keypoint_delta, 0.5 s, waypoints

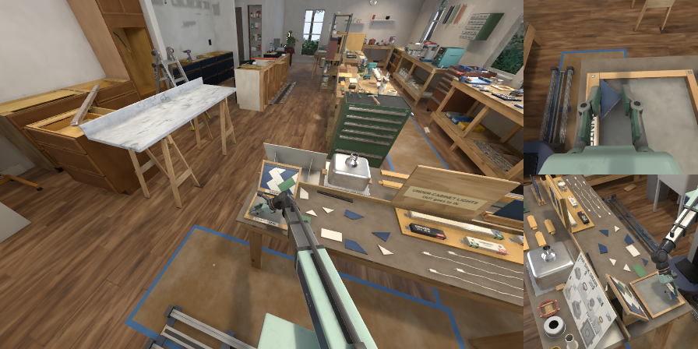R -37 838 633, -70 67 23, 32 1 95, 35. Base. Camera 1685, 0 66 75, 100 0 0

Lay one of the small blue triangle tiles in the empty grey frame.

R498511498503499509497499490 B500500500
